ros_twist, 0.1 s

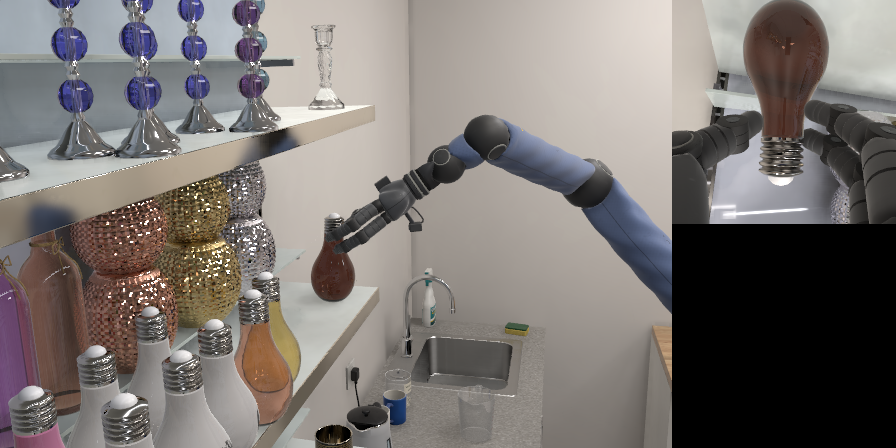R 934 -4 136, 81 21 -55, -26 97 0, 36, tips 0 -31 176, 15 28 178, -15 27 178. Camera 514 1316 480, 30 -93 -22, -95 -30 -4

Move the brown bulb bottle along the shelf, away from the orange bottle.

twist: {linear: {x: 0.005, y: 0.006, z: -0.002}, angular: {x: 0.00, y: 0.00, z: 0.00}}
gripper: {position: 0.021}
thumb: {thumb_x: 0.000, thumb_y: 0.000, thumb_z: 0.000}
index: {index_x: 0.000, index_y: 0.000, index_z: 0.000}
middle: {middle_x: 0.000, middle_y: 0.000, middle_z: 0.000}
